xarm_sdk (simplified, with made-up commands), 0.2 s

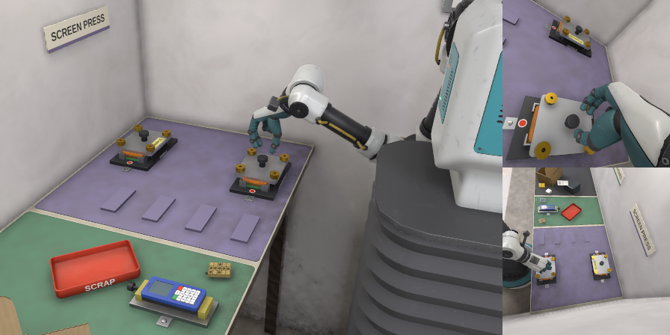R 427 -330 98, 0 0 -100, 89 -45 0, 33, tips 15 23 124, 24 71 125, 7 71 125, -10 40 66, -21 40 59. Base. Camera 197 781 687, 20 -84 -50, -97 -25 4
arm.set_servo_cartesian([426.6, -329.7, 98.2, 179.8, 0.2, 63.3])
arm.set_gripper_position(288)
arm.move_thumb(15.3, 23.1, 124.2)
arm.move_index(24.0, 70.7, 124.9)
arm.move_middle(6.5, 70.5, 124.8)
arm.move_ring(-9.8, 40.3, 65.9)
arm.move_little(-21.4, 39.6, 58.9)
base.move(0.0, 0.0, 0.0)

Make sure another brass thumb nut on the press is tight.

arm.set_servo_cartesian([393.7, -361.0, 91.7, 179.8, 0.1, 66.8])
arm.set_gripper_position(287)
arm.move_thumb(15.3, 22.8, 124.2)
arm.move_index(24.0, 70.6, 124.9)
arm.move_ring(-9.8, 40.3, 66.1)
arm.move_little(-21.4, 38.6, 59.9)
base.move(0.0, -0.2, 0.0)
